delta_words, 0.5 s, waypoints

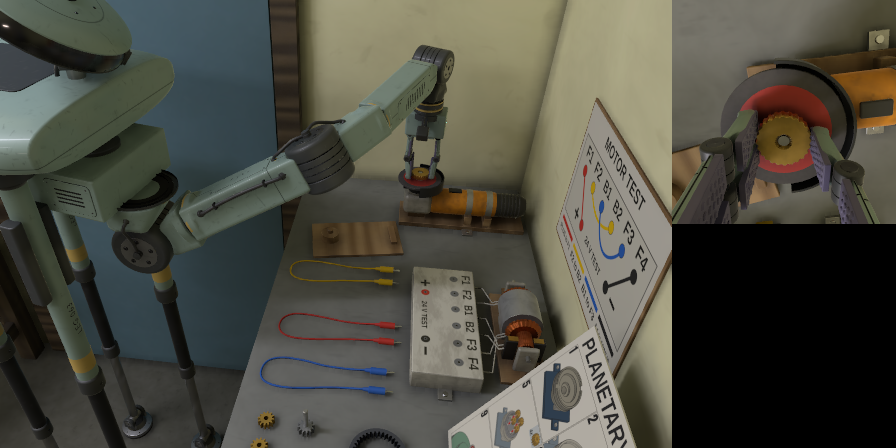R 200 649 1090, 0 100 0, 97 0 -25, 38. Base. Camera 1633, 0 60 80, 100 -1 0

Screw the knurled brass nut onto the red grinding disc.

R down 3 away 1 ccw 37 open 15 B500500500
